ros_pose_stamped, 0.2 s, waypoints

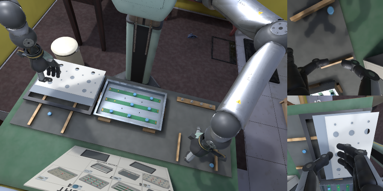R 450 -330 947, 1 0 -100, -100 0 -1, 10, tips 0 -15 145, 23 13 146, 0 13 146, -23 13 146. L 614 363 907, 0 1 -100, 90 -44 -1, 28, tips 0 24 129, 23 -102 129, 0 -22 131, -23 -102 129. Base. Camera 792 114 1608, -48 -1 -88, -21 97 11
right_pose: {position: {x: 0.4500, y: -0.3305, z: 0.9469}, orientation: {x: -0.706, y: 0.709, z: -0.001, w: 0.004}}
right_gripper: {position: 0.0098}
right_thumb: {thumb_x: 0.0000, thumb_y: -0.0145, thumb_z: 0.1448}
right_index: {index_x: 0.0230, index_y: 0.0130, index_z: 0.1464}
right_middle: {middle_x: 0.0000, middle_y: 0.0130, middle_z: 0.1463}
right_ring: {ring_x: -0.0230, ring_y: 0.0131, ring_z: 0.1464}
left_pose: {position: {x: 0.6145, y: 0.3634, z: 0.9068}, orientation: {x: -0.849, y: -0.529, z: -0.001, w: 0.005}}
left_gripper: {position: 0.0279}
left_thumb: {thumb_x: 0.0000, thumb_y: 0.0238, thumb_z: 0.1291}
left_index: {index_x: 0.0230, index_y: -0.1023, index_z: 0.1291}
left_middle: {middle_x: 0.0000, middle_y: -0.0217, middle_z: 0.1308}
left_ring: {ring_x: -0.0230, ring_y: -0.1022, ring_z: 0.1291}
base: {forward: 0.0000, left: 0.0000, turn_left: 0.000}

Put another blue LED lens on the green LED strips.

right_pose: {position: {x: 0.4500, y: -0.3305, z: 0.9467}, orientation: {x: -0.706, y: 0.709, z: -0.001, w: 0.004}}
right_gripper: {position: 0.0104}
right_thumb: {thumb_x: 0.0000, thumb_y: -0.0155, thumb_z: 0.1454}
right_index: {index_x: 0.0230, index_y: 0.0136, index_z: 0.1465}
right_middle: {middle_x: 0.0000, middle_y: 0.0137, middle_z: 0.1465}
right_ring: {ring_x: -0.0230, ring_y: 0.0137, ring_z: 0.1465}
left_pose: {position: {x: 0.6285, y: 0.4159, z: 0.9062}, orientation: {x: -0.804, y: -0.594, z: 0.000, w: 0.005}}
left_gripper: {position: 0.0278}
left_thumb: {thumb_x: 0.0000, thumb_y: 0.0239, thumb_z: 0.1290}
left_index: {index_x: 0.0230, index_y: -0.1023, index_z: 0.1290}
left_middle: {middle_x: 0.0000, middle_y: -0.0218, middle_z: 0.1307}
left_ring: {ring_x: -0.0230, ring_y: -0.1019, ring_z: 0.1292}
base: {forward: 0.0001, left: 0.0000, turn_left: 0.000}
